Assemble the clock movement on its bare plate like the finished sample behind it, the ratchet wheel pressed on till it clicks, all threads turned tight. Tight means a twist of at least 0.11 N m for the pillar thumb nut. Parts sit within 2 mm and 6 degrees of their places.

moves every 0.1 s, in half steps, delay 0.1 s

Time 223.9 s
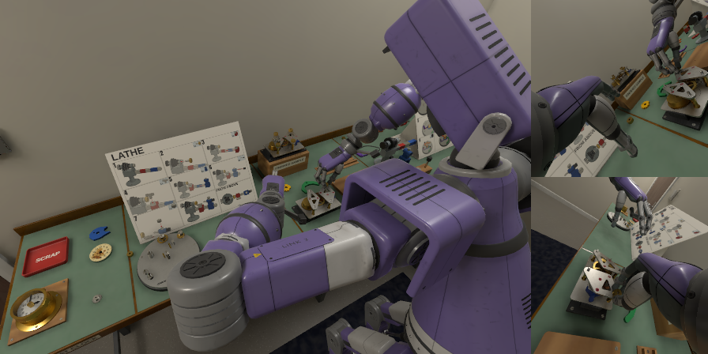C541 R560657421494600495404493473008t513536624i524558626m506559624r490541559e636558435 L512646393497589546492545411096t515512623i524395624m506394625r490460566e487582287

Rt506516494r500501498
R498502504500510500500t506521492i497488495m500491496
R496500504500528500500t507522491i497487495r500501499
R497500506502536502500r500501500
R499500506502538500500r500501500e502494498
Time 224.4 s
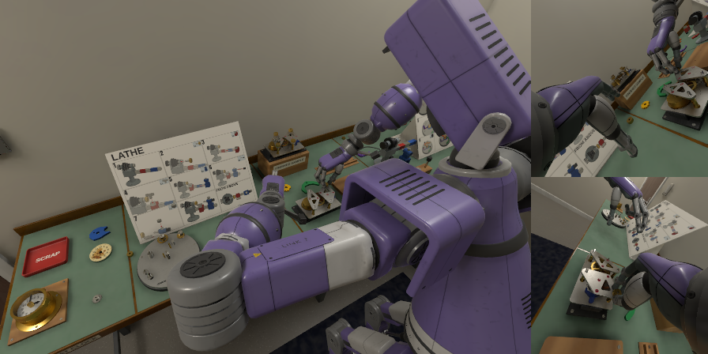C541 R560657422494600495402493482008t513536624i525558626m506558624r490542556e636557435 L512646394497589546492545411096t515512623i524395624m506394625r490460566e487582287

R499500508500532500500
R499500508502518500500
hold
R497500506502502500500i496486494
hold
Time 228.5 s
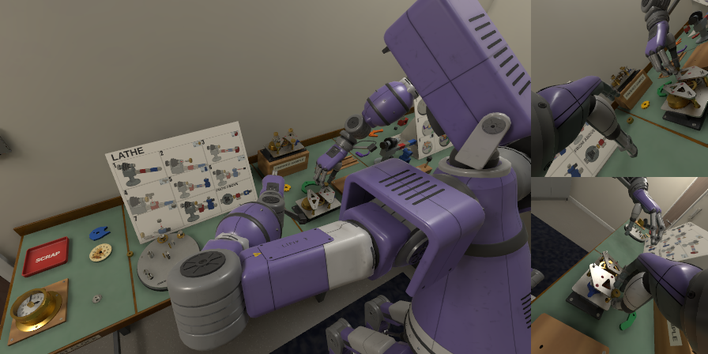C541 R559657422496600494420493441020t514529624i523565625m507564625r490540566e632561436 L512646394497589546492545411096t515512623i524395624m506394625r490460566e487582287

hold
hold
hold
Rt501504500i500496500m500496500
hold
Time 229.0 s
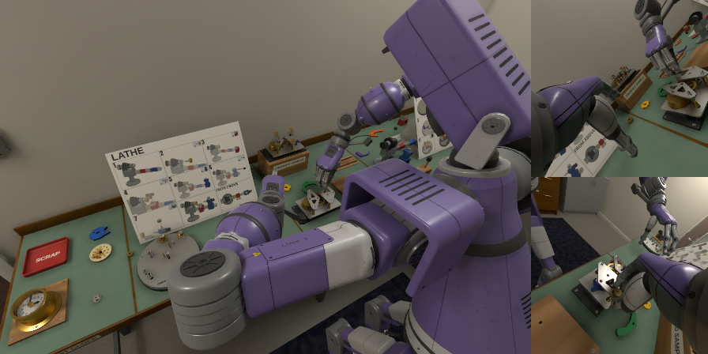C541 R559657422498600493430493429020t514529624i523565625m507564625r490540566e631564436 L512646394497589546492545411096t515512623i524395624m506394625r490460566e487582287

Ri500495500
Rt500503501i501500500m500496501
Ri500501500m500501501
Rt500504500i500501500m500501500
Rt500505498i499495499m500497498
Rt501513494i499490497m499491496r500501498
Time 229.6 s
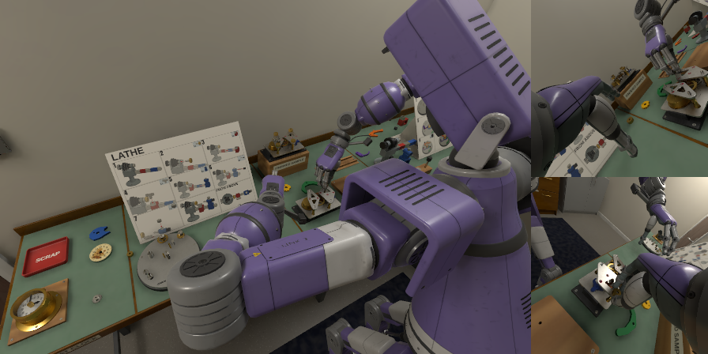C541 R559657422498600493430493429013t515534625i524563626m507561626r490540566e631564436 L512646394497589546492545411096t515512623i524395624m506394625r490460566e487582287

Rt502521491i498486496m499487495r500500497
Rt501514495i499491498m499491497r500500497
R500500502500516500500i498492497m500493497r500500497e516504505
R498500502500540500500t501514495m500494497r500500497
R498500502500554500500
R498500504500560500500t502515495i498491497r500501497
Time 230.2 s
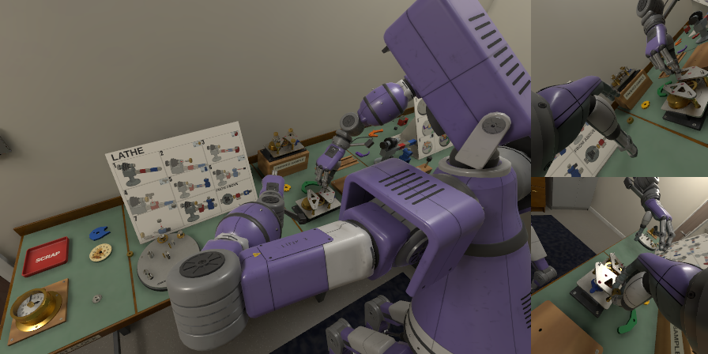C541 R559657422497600493421493439009t515535624i524560625m506557624r490541561e633563437 L512646394497589546492545411096t515512623i524395624m506394625r490460566e487582287

R496498504502546502500
R496498504502520502500t504518494i498489497m500494498r500501497
R498500502t504520493i498487496
R498500500500500500500t504522491i498486495r500501498
Ri497485494
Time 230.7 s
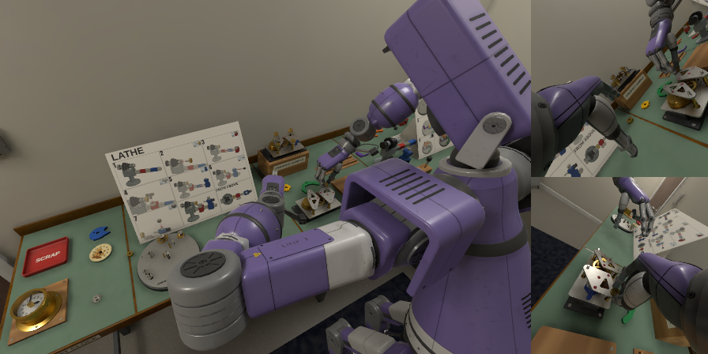C541 R559657423494600495406493467006t514537624i524561626m506552622r490542557e636559436 L512646394497589546492545411096t515512623i524395624m506394625r490460566e487582287

Rt504522491i496484494r500501499
R498500498500516500500
R498500498500540500500
R496498496500552500500
R498500498500548500500e498492496
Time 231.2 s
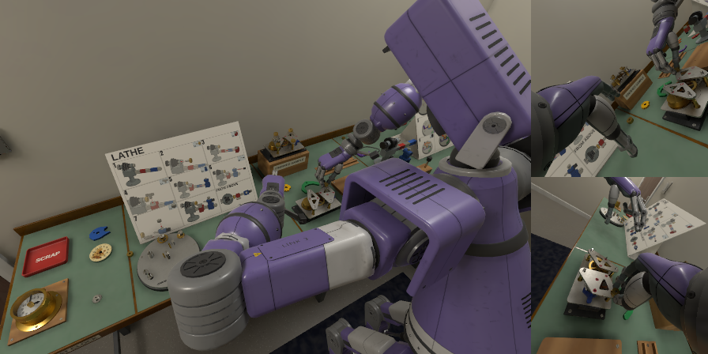C541 R559657422494600496401493486005t512537623i524561625m506552623r490543556e636557435 L512646394497589546492545411096t515512623i524395624m506394625r490460566e487582287

R500500496500542500500t508523491m500499500
R500500496500532500500
hold
hold
Rt511520492
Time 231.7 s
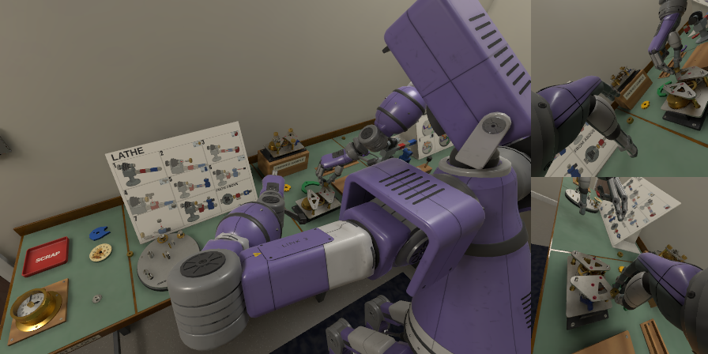C541 R559657423493600498401493513003t510538623i523560625m506552623r490543556e636556435 L512646394497589546492545411096t515512623i524395624m506394625r490460566e487582287

Rt505510497i499493498
Rt499500500i500501500
Rt500499500m500501500
R498500496t500499500i500502500m500502500
Rt501499500i500502500m500503500
Rt501498500i500503500m500505501
Rt504494500i500504500m500511502r500499504
Rt506493501i500502500m500513502r500499505
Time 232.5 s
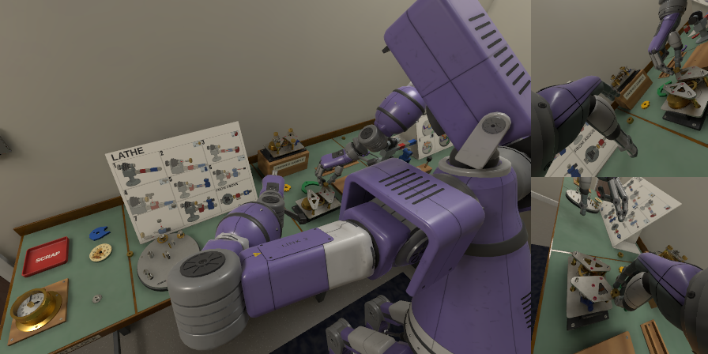C541 R559657422493600498401493513009t509535623i523563626m506554623r490543556e636556435 L512646394497589546492545411096t515512623i524395624m506394625r490460566e487582287

Rt507493501m500508502r500499505
Rt503497501r500499505
Rt501500500m500499500r500499505
Rm500499500r500499504
hold
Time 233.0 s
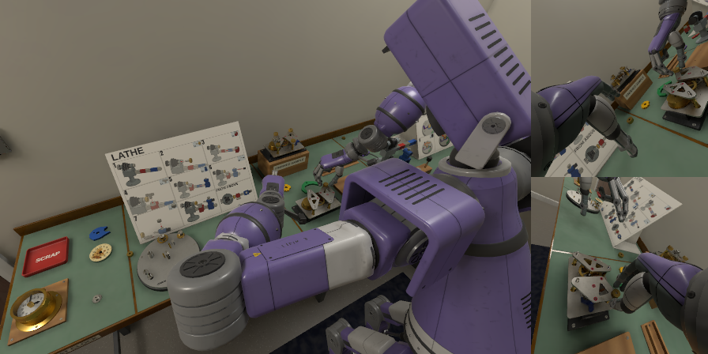C541 R559657422493600498401493513023t515528624i523565626m506565625r490541564e636556435 L512646394497589546492545411096t515512623i524395624m506394625r490460566e487582287

hold
R500500500500498500500
R500500500500490500500
R498500500500462500500
R498500500500434500500
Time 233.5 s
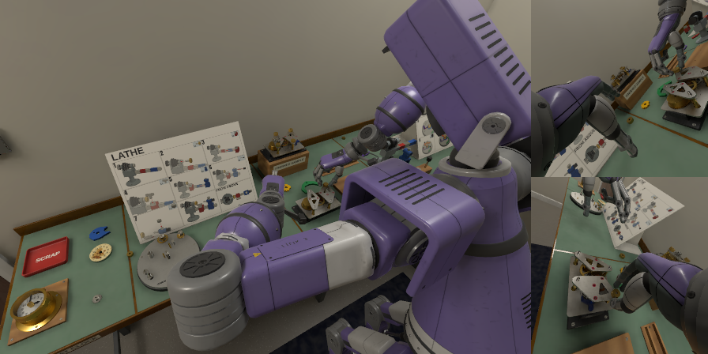C541 R559657422493600497400493506022t515528624i523565626m506565625r490540566e636556435 L512646394497589546492545411096t515512623i524395624m506394625r490460566e487582287

R500500502500422500500
R500500502500420500500
R498500500500420500500e479530508
R498500500500424498500e479544512
R502500500500454498500
